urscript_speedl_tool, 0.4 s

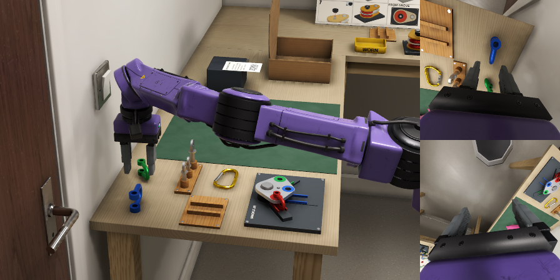R 513 488 1452, 0 100 0, -89 0 -47, 94. L -158 755 1374, 0 100 0, -99 0 12, 44. Camera 839, 0 45 89, 100 0 0

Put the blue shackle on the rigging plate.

speedl(in_tool([0.000, 0.000, 0.000, 0.00, 0.00, 0.00]), a=5) # right
rq_move(0) # right
speedl(in_tool([0.000, 0.009, 0.080, 0.00, 0.00, 0.00]), a=5) # left
rq_move(137) # left
